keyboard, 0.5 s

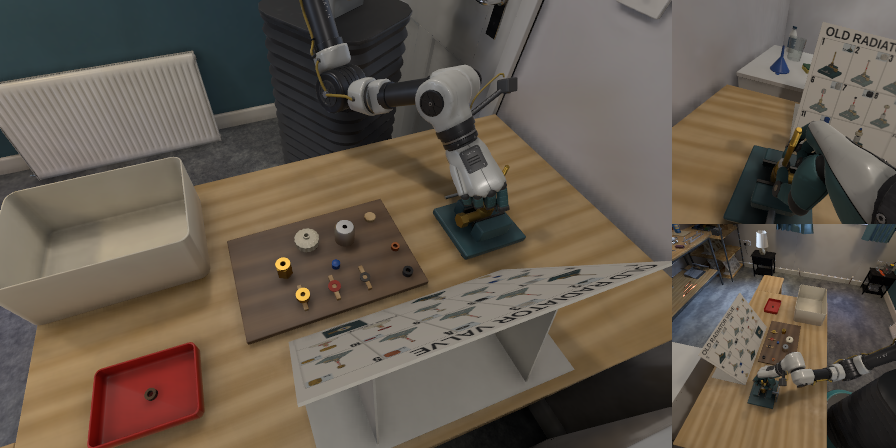R 293 499 442, 42 91 6, 20 -3 -98, 4, tips 17 33 107, 19 59 108, 7 45 63, -10 43 56, -22 41 51. Base. Camera 584, -1 79 61, 100 1 0

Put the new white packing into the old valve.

> r20 e1 z13 thumb 0 -10 1 index -1 12 0 middle 0 -2 7 ring 0 -2 4 little 0 -3 4
